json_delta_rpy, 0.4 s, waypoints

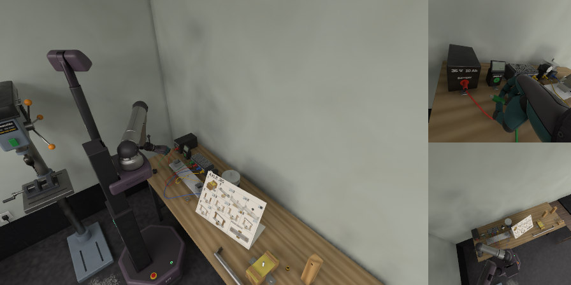R 421 316 90, 43 13 -90, 73 -63 26, 1, tips 18 35 105, 19 57 108, 7 45 63, -10 42 56, -22 41 51. Base. Camera -173 -1129 1229, 50 65 -57, 78 -62 -3

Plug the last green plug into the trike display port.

{"arm": {"position": {"x": 67.6, "y": -51.0, "z": -24.8}, "rotation": {"roll": -1.5, "pitch": 1.0, "yaw": -23.7}, "grip": 0.00, "thumb": {"thumb_x": 2.4, "thumb_y": 20.4, "thumb_z": -12.5}, "index": {"index_x": 4.5, "index_y": -21.0, "index_z": -14.9}, "middle": {"middle_x": 0.0, "middle_y": 0.1, "middle_z": 0.0}, "ring": {"ring_x": -0.1, "ring_y": 0.2, "ring_z": -0.3}, "little": {"little_x": 0.4, "little_y": 0.0, "little_z": 0.0}}, "base": {"forward": 0.1, "left": 0.0, "turn_left": 0.0}}
